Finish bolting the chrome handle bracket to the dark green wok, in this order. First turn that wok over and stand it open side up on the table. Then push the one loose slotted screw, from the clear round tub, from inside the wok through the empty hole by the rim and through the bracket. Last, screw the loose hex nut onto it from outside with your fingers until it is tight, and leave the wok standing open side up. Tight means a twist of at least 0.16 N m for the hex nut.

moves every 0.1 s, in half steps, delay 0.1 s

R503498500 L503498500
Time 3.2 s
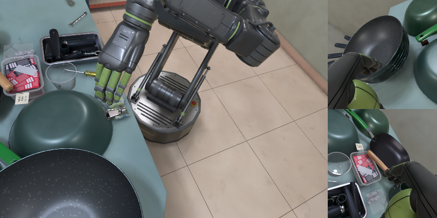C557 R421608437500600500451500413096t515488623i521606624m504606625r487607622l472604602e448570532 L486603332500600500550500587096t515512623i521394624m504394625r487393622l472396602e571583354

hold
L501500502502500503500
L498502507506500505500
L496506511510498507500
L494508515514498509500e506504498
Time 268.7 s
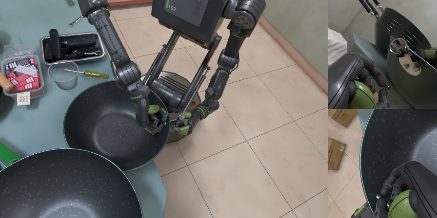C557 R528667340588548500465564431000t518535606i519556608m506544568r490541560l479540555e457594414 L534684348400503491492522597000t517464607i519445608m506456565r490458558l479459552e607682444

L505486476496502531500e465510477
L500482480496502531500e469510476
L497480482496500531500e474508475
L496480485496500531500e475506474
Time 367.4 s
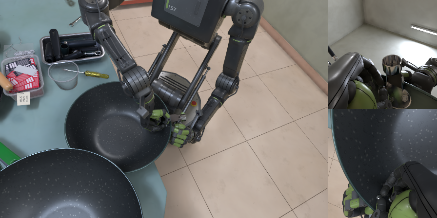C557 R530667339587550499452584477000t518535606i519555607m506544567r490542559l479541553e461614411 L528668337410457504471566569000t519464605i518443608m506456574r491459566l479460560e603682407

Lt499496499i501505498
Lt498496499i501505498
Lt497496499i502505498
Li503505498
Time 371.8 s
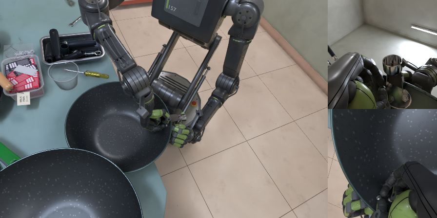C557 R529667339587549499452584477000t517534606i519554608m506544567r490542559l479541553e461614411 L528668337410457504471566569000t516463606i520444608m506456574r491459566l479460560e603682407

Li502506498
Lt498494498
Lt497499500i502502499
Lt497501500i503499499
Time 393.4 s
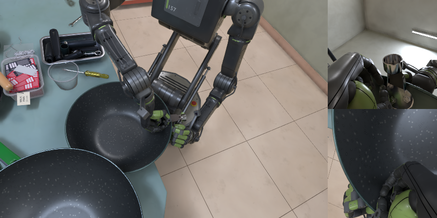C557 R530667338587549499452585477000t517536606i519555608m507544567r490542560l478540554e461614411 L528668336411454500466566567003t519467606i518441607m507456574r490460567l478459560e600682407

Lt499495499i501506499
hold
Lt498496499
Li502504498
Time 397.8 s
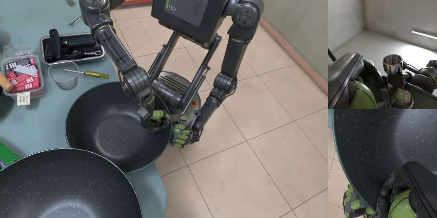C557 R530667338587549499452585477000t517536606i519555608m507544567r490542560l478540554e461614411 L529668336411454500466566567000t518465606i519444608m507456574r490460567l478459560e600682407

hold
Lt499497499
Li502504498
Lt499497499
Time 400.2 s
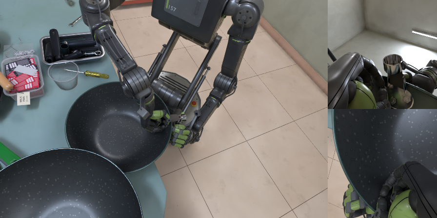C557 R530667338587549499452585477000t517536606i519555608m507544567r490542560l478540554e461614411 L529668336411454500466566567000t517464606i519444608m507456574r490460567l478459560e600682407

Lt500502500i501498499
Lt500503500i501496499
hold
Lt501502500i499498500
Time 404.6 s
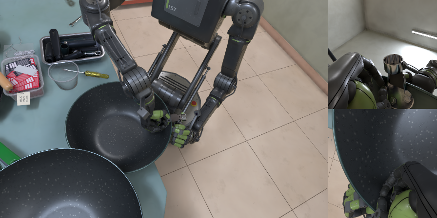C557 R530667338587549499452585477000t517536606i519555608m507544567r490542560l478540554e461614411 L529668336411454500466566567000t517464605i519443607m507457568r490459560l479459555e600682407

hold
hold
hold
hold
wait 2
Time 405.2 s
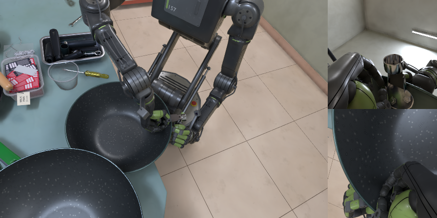C557 R530667338587549499452585477000t517536606i519555608m507544567r490542560l478540554e461614411 L529668336411454500466566567000t517464605i519443607m507457568r490459560l478459554e600682407

Lt500498499i500501499m500500501r500500501l500500501
Lt500501500i500496500m500500502r500500502l500500502
Lt500503500i500495500m500500503r500500503
Lt501503500m500500503l501500502
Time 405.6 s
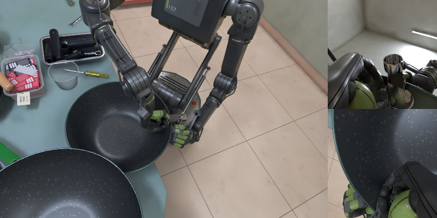C557 R530667338587549499452585477000t517536606i519555608m507544567r490542560l478540554e461614411 L528668336411454500466566567001t517465605i519441607m507457569r490459562l478459556e600682407

Lm500500503r500500502
Li499500500r500500502l500500502
Lt501500500m500500502
Lt501499500i500503500r500500502
Lt500497499i501505499
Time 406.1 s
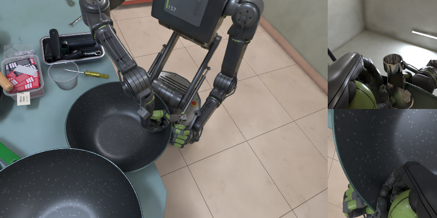C557 R530667338587549499452585477000t517536606i519555608m507544567r490542560l478540554e461614411 L528668336411454500466566567004t518467605i518438607m507457573r490459565l478459558e600682407

Lt500494499i501507499m500499501l501500501
Lt499495500i501506499
Lt499496500r500500501
Lt498497499m500500501
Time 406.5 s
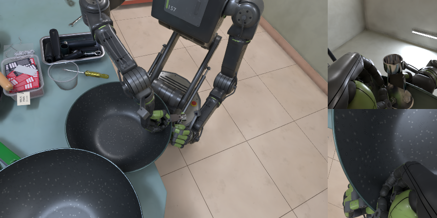C557 R530667338587549499452585477000t517536606i519555608m507544567r490542560l478540554e461614411 L529668336411454500466566567000t518464605i519443608m507456574r490459566l479460559e600682407

Lt497496499i502505498
Li503505498
Lt497496499
Lt497495498i502506497
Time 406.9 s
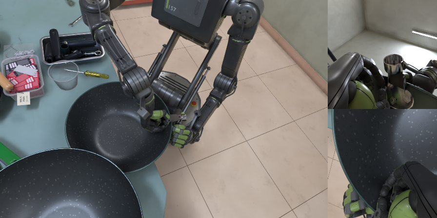C557 R530667338587549499452585477000t517536606i519555608m507544567r490542560l478540554e461614411 L529668336411454500466566567000t515463605i521443608m507456575r490459567l479459560e600682407

hold
Lt499494498i501506497l500500501
Lt498499500i502502500
Lt497501500i503499500
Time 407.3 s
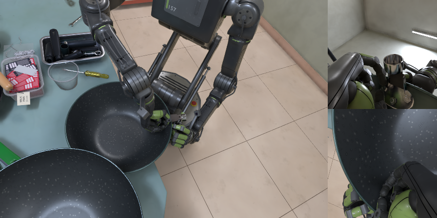C557 R530667338587549499452585477000t517536606i519555608m507544567r490542560l478540554e461614411 L529668336411454500466566567000t511462605i524445608m507456575r490459567l479460560e600682407

Lt497502500i503497500
Lt499503500i501496500
Lt504503500i497495500
Lt509503500i493496500
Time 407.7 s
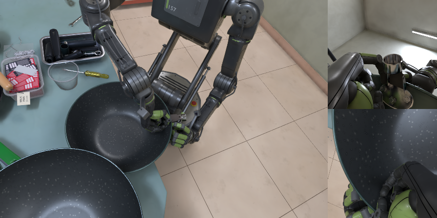C557 R530667338587549499452585477000t517536606i519555608m507544567r490542560l478540554e461614411 L528668336411454500466566567000t508464605i527443608m507456575r490459567l479459560e600682407

Lt509502500i491497500
Lt506500499i494500499
Lt503498499i498504499
Lt501496499i501507499
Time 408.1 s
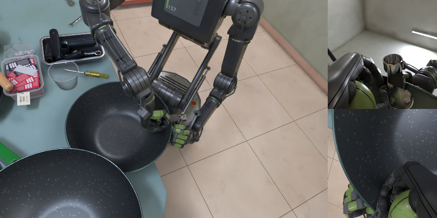C557 R530667338587549499452585477000t517536606i519555608m507544567r490542560l478540554e461614411 L528668336411454500466566567004t518466605i518439608m507456575r490459567l479459560e600682407

Lt500495499i501507499
Lt499495499
hold
Lt498495499i501504498
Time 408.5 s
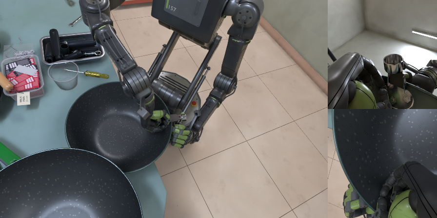C557 R530667338587549499452585477000t517536606i519554608m507544567r490542560l478540554e461614411 L529668336411454500466566567000t518465605i519443608m507456575r490459567l479459560e600682407

Lt498495498i503504498
Lt497495498
Li503505498
Lt498495499
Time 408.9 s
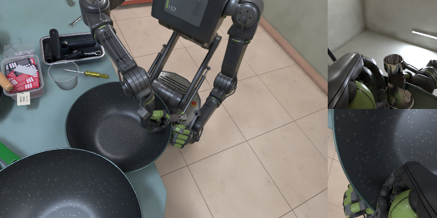C557 R530667338587549499452585477000t517536606i519554608m507544567r490542560l478540554e461614411 L529668336411454500466566567000t515463605i521444608m507456575r490459567l479459560e600682407

Lt499494498i501505498
Li500505498
Lt497500500i502500500
Lt497502500i504498500
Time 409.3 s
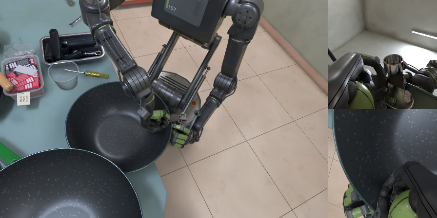C557 R530667338587549499452585477000t517536606i519554607m507544567r490542560l478540554e461614411 L529668336411454500466566567000t511462605i524445608m507456575r490459567l479459560e600682407

Rt501503499 Li503497500
Lt502503500i499495500
Lt507503500i494495500
Lt509503500i491496500
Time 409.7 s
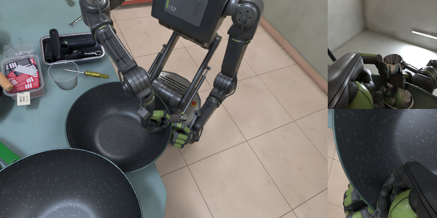C557 R530667338587549499452585477000t517537606i519553607m507544567r490542560l478540554e462614411 L528668336411454500466566567000t509464605i527442608m507456575r490459567l479459560e600682407

Lt507501499i493499499
Lt504499499i497503499
Lt501496499i500506499
Lt501495499i501507499
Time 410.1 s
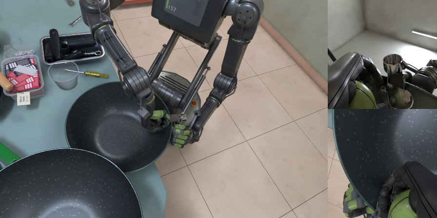C557 R530667338587549499452585477000t518537606i519553607m507544567r490542560l478540554e462614411 L528668336411454500466566567003t518466605i518439607m507456575r490459567l479459560e600682407

Ri500498499 Lt499495499
hold
Lt498495498i501504498
Lt498495498i502505498
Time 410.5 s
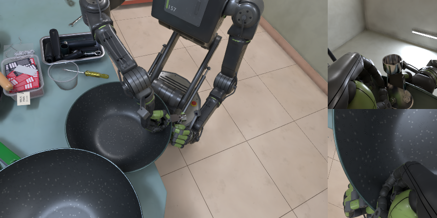C557 R530667338587549499452584477000t518537606i519553607m507544567r490542560l478540554e461614411 L529668336411454500466566567000t518465605i519443608m507456575r490459567l479459560e600682407

Lt497495498i503505498
Lt497495498
Lt497494498i502506498
Li501506498
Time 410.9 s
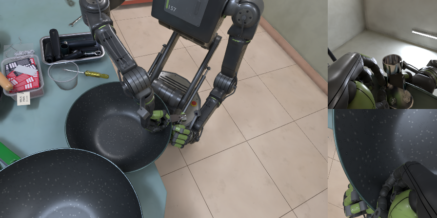C557 R530667338587549499452585477000t518537605i519553607m507544567r490542560l478540554e461614411 L529668336411454500466566567000t514464606i522443608m507456575r490459567l479459560e600682407

Lt500494498i501506498
Lt499499500i502501500
Lt497501499i504498499
Lt497502499i503497499
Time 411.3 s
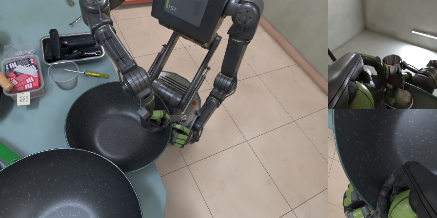C557 R530667338587549499452585477000t518537605i519553607m507544567r490542560l478540554e461614411 L529668336411454500466566567000t511462606i525446608m507456575r490459567l479459560e600682407

Lt500502500i501496500
Lt505503500i496495500
Lt509503500i492496500
Lt509502500i492497500
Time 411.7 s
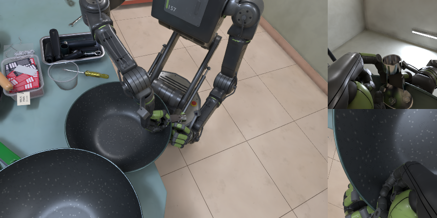C557 R530667338587549499452584477000t517537605i519553607m507544567r490542560l478540554e461614411 L528668336411454500466566567001t510465605i526441607m507456575r490459567l479459560e600682407

Lt505500500i495501500
Lt502498499i498504499
Lt500495499i500507499
Lt499495499i501507499
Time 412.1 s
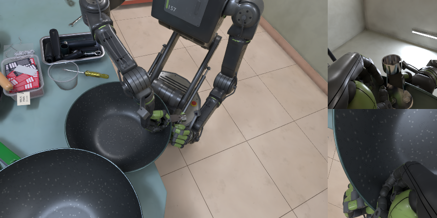C557 R530667338587549499452584477000t518537605i519553607m507544567r490542560l478540554e461614411 L528668336411454500466566567002t518466605i518440607m507456575r490459567l479459560e600682407

hold
Lt499496499
Lt498496498i502504498
Lt497495498
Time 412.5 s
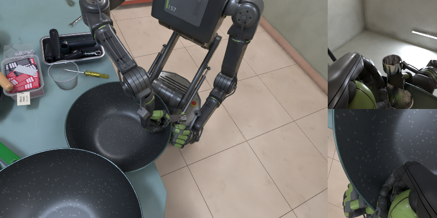C557 R530667338587549499452585477000t518537605i519553607m507544567r490542560l478540554e461614411 L529668336411454500466566567000t518464606i519443608m507456575r490459567l479459560e600682407

Lt497495498i503505498
Lt497495498
Lt498494498i502505498
Li501505498
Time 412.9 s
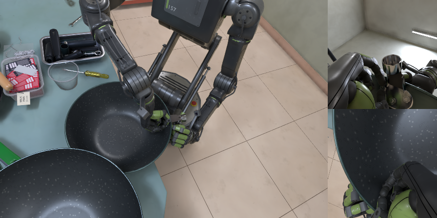C557 R530667338587549499452585477000t518537605i519553607m507544567r490542560l478540554e461614411 L529668336411454500466566567000t513463606i522444608m507456575r490459567l479459560e600682407

Lt498498500i502502500
Lt497501500i503499500
Lt496502500i503497500
Lt499502499
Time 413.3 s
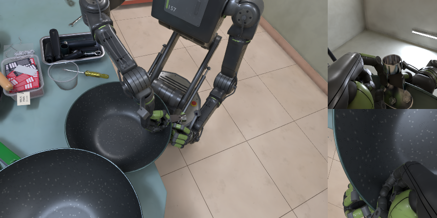C557 R530667338587549499452585477000t518537605i519553607m507544567r490542560l478540554e461614411 L529668336411454500466566567000t510462606i526445608m507456575r490459567l479459560e600682407

Lt503503499i498496500
Lt507503500i493496500
Lt509503500i491496500
Lt507501500i494499500
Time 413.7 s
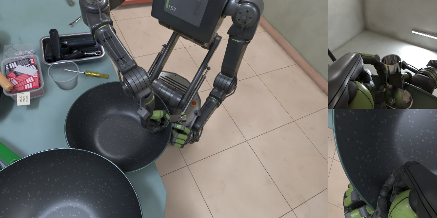C557 R530667338587549499452585477000t518537605i519553607m507544567r490542560l478540554e461614411 L528668336411454500466566567002t512465605i524440608m507456575r490459567l479459560e600682407

Lt504498499i498503499
Lt501496499i500506498
Lt500494499i500507498
Lt499496499
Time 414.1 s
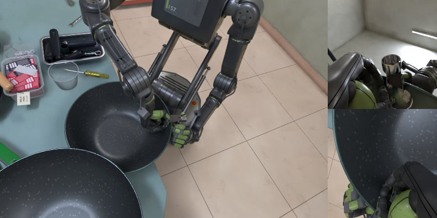C557 R530667338587549499452584477000t518537605i519553607m507544567r490542560l478540554e461614411 L528668336411454500466566567001t518465604i519442607m507456575r490459567l479459560e600682407

Lt499496499i501505499
Lt499496498i502505498
Lt498495498
Lt497495498i503505498
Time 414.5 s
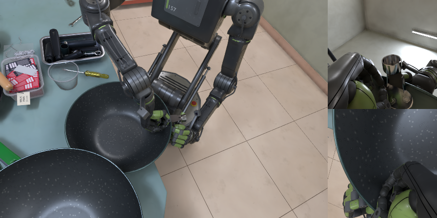C557 R530667338587549499452585477000t518537605i519553607m507544567r490542560l478540554e461614411 L529668336411454500466566567000t517464605i519443608m507456575r490459567l479459560e600682407

Lt497495498i503506498
Lt497494498
Li501505498
Li500505498
